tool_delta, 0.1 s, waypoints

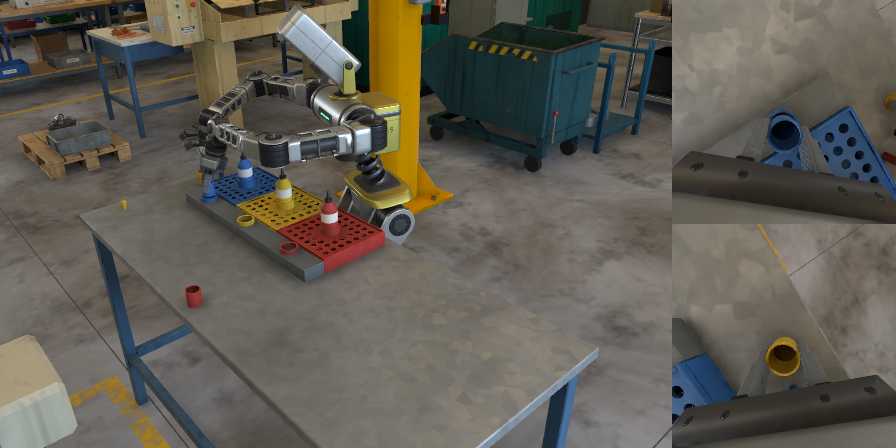R -517 872 2042, -23 97 -8, -34 0 94, 39. L -449 818 1811, -30 95 2, 9 1 100, 39. Base. Camera 904, -2 47 88, 100 4 0

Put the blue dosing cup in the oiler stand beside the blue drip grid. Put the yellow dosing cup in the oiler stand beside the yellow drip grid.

R500500500500499500494 L500499502500500500494 B500500500
